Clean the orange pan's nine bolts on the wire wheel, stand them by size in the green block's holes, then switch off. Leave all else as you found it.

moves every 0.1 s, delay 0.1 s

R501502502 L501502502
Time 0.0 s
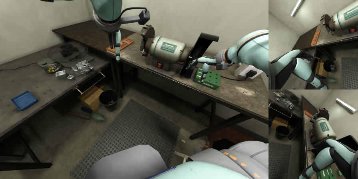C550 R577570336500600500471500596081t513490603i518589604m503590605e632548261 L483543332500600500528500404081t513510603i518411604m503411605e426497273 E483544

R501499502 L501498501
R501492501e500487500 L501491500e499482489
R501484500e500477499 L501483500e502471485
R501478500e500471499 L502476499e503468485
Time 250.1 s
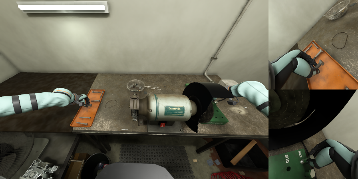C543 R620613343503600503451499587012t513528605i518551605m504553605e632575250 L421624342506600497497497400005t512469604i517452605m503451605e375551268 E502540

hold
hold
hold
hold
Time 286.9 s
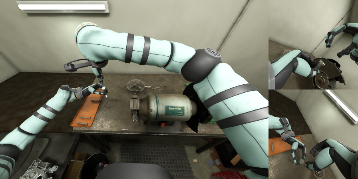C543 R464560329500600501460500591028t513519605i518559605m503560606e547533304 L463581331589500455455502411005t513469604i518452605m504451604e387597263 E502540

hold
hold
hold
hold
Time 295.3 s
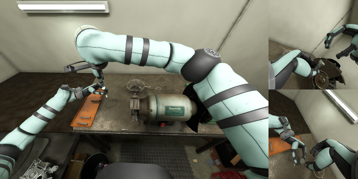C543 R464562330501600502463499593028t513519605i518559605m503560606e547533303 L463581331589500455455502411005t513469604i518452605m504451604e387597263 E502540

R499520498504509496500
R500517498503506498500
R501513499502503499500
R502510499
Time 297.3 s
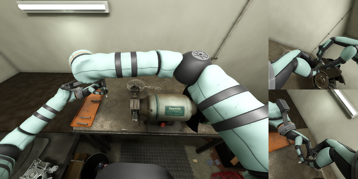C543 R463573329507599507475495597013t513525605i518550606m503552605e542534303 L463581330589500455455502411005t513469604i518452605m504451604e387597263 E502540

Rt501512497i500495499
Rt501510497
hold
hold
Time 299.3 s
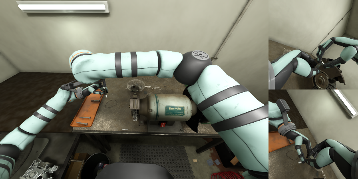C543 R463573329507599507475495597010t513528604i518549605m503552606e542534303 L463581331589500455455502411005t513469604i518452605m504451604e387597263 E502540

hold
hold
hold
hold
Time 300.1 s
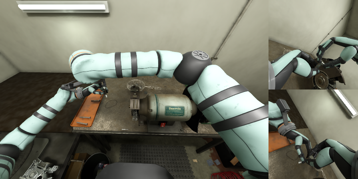C543 R463573329507599507475495597010t513528604i518549605m503552606e542534303 L463581331589500455455502411005t513469604i518452605m504451604e387597263 E502540

hold
hold
hold
Lt501487495i499509496m500503499
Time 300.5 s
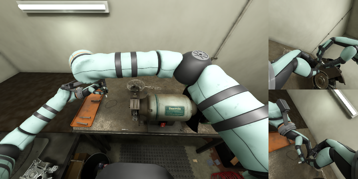C543 R463573329507599507475495597010t513528604i518549605m503552606e542534303 L463581331589500455455502411005t513469604i518452605m504451604e387597263 E502540

Lt500494498i500504498m500501499
Lt500501500i501500500m500499500
Li500499500
Lt500502500i500499500m500498500
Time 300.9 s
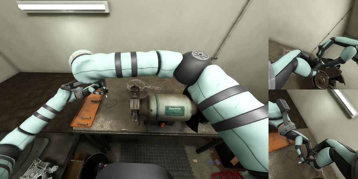C543 R463573329507599507475495597010t513528604i518549605m503552606e542534303 L463581331589500455455502411007t513470604i518451605m504450605e387597263 E502540

Lt500502500i499498500m500498500
Lt500504500i500496500m500496500
Lt500508500i500493500m500493500
Lm500495500
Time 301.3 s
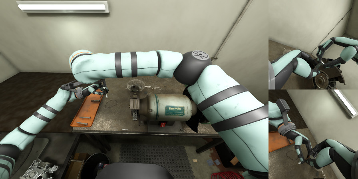C543 R463573329507599507475495597010t513529604i518549605m503552606e542534303 L463581331589500455455502411012t513472604i517448605m504448605e387597263 E502540

hold
hold
hold
hold
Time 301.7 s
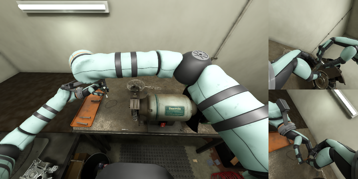C543 R463573329507599507475495597010t513529604i518549605m503552606e542534303 L463581331589500455455502411024t513479604i518442605m504443605e387597263 E502540

hold
hold
Rt500508498i499495498m501494498 L499501500
L496502502e500500501
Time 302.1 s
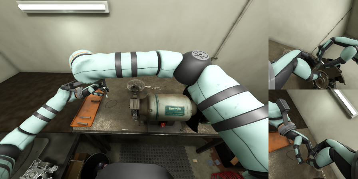C543 R463573329507599507475495597010t513529604i518549605m503552606e542534303 L463581331589500455455502411024t513479604i518442605m504443605e387597263 E502540

R502498499 L490504504e502503501
R502494500 L485506507501499502500e503503501
R502486500 L483508508502498507500e500498502
R502478499 L483509508503497512500e496492503
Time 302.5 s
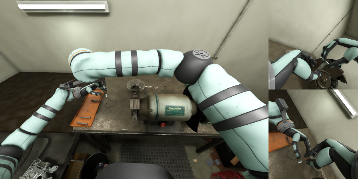C543 R464572330507599507475495597010t513528605i518548605m503552605e542533302 L459582333590501455455502411024t513479604i518442605m504443605e388599263 E502540

R507472501499498501500 L485509508504496517500e493488504
R515467504498495501500t500510497 L487509508505495521500e488481503
R525464508497492502500t500512496 L489510507506495524500e484474503
R534463511496490503500t500513496i499495498m500494497 L489510506506494525500
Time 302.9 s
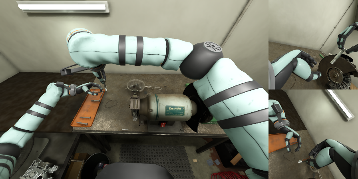C543 R467560331506600506472496596010t513528605i518548605m503551605e546528302 L452587337589525461461497408024t513479604i518442605m504443605e386596263 E502540

R541467513496491503500t500514495i499494498 L490510506506494525500
R547474513497492503500 L490510507506494526500
R551482512498495502500m501493497e542502499 L490511506506494526500
R555490510498499501500 L490511506506494525500
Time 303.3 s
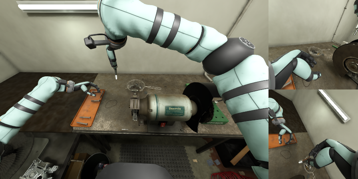C543 R483545336501600501459499591009t513529604i517549605m503552605e563527303 L446593341575560473471493405024t513479604i518442605m504443605e380585264 E502540

R557496509499502500500 L490512507506495525500
R558500509500503500500 L490513508506495525500
R559501509500504500500 L488517513506494525500
R560501508499504499500e538504486 L485522519506493525500e506495515
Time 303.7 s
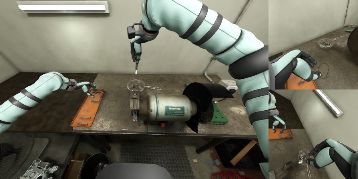C543 R507542341499600500459499591009t513529604i517549605m504552605e584531300 L440599345549586485482493402024t513479604i518442605m504443605e378577266 E502540

R559500508499504499500 L483527523505494524500
R558500509500504500500 L482532526504494521500
R559500509500503500500 L486531523503495517500
R558501507500503499500t499512496 L491527515502497512500
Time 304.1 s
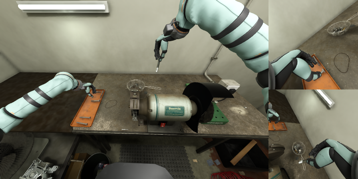C543 R533542345499600500465500594009t513529604i517549605m504552605e601535293 L431611355517598495493496400024t513479604i518442605m504443605e382578272 E502540

R542501504 L495518508502498507500
R518500501
Ri500494498
Rt499508498i500496499m500494498
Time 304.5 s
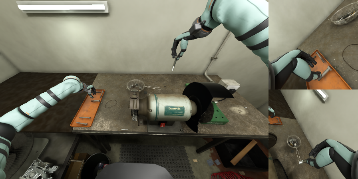C543 R550542348500600500467500594009t513529604i517549605m504552605e610537287 L427618360506600497497497400024t513479604i518442605m504443605e384581275 E502540

L501501499
hold
R501502499t499509497
R500502499
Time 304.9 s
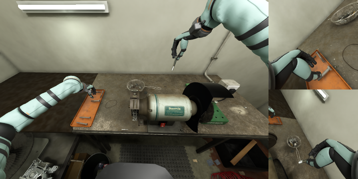C543 R550542348500600500467500595010t513528605i518549605m503552605e610536287 L428618360506600497497498400024t513479604i518442605m504443605e385581275 E502540

hold
hold
hold
hold
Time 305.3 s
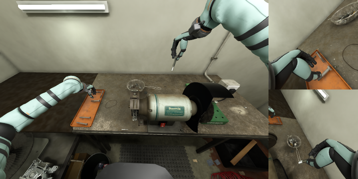C543 R550542348500600500467500595010t512528604i518549605m503552606e610537287 L428618360506600497497497400024t513479604i518442605m504443605e385581275 E502540

R526501501e508501493 L501504499
R551501503e519507484 L501506500
R561502502500499500500 L502504500
R562502500500497500500t500511496i500496498 L501501499
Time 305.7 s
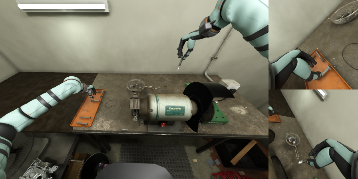C543 R560542348500600500467500594010t512528604i518549605m503552606e615539283 L428619360506600497497497400024t513479604i518442605m504443605e386582275 E502540

R560503499500496500500t500513496i500495498m501493497
R558502499500496500500i500494498
R559502499500496500500
R559503499500496499500i499495498
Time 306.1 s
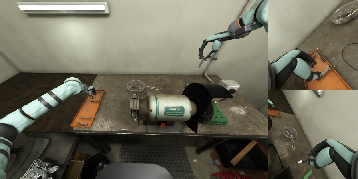C543 R586543349499600500462500593009t513528604i518548605m504552606e623543274 L428621360506600497497497400024t513479604i518442605m504443605e385583275 E502540

R557506498500496499500
R554510495500497499500
R547519491501497499500
R541528487501497499500
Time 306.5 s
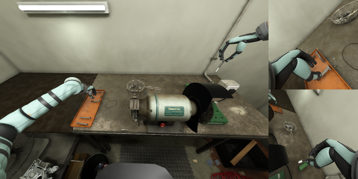C543 R611545349499600500457500590009t512528604i518548605m504552606e626544268 L428620360506600497497497400024t513479604i518442605m504443605e385583275 E502540

R534537482501497498500
R530543479501498498500t500509497i500498499m500494497e513516472 Le498496501
R527546478501498499500
R525548479501498499500
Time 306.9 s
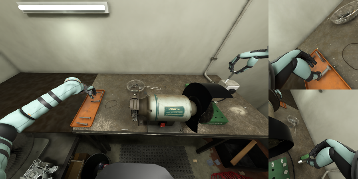C543 R627560342501600502453499588009t512528604i518548605m504552606e632551257 L428620360506600497497498400024t513479604i518442605m504443605e385583275 E502540

R522550481501499499500
R518551483
R513550487
R509548490
